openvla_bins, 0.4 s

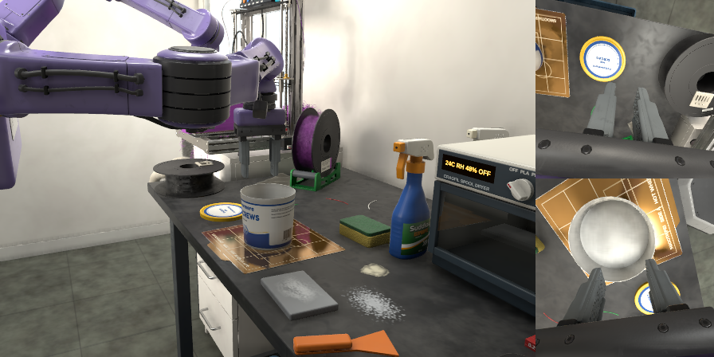R -16 -18 924, 0 97 26, -98 6 -21, 50. L -146 -131 1084, 0 97 26, -44 -24 87, 24. Camera 369, 0 -97 -26

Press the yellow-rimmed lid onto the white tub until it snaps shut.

97 138 176 127 106 122 135 130 185 165 128 128 128 65
